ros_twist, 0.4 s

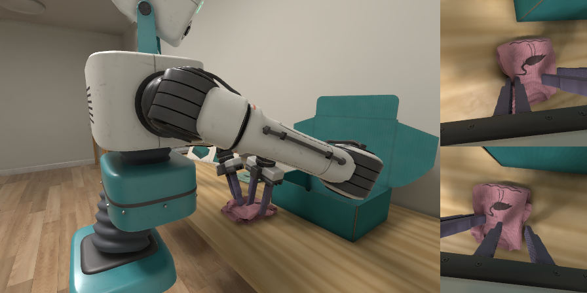R 401 -13 46, -1 20 -98, 2 -98 -20, 52. L 400 84 22, 8 -41 -91, 1 -91 41, 6. Base. Camera -89 -558 405, 52 83 -20, 85 -53 0

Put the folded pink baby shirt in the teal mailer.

right_twist: {linear: {x: -0.001, y: 0.002, z: -0.022}, angular: {x: 0.00, y: 0.00, z: 0.00}}
right_gripper: {position: 0.052}
left_twist: {linear: {x: 0.000, y: 0.000, z: 0.000}, angular: {x: 0.00, y: 0.00, z: 0.00}}
left_gripper: {position: 0.005}
cmd_vel: {linear: {x: 0.000, y: 0.000}, angular: {z: 0.000}}
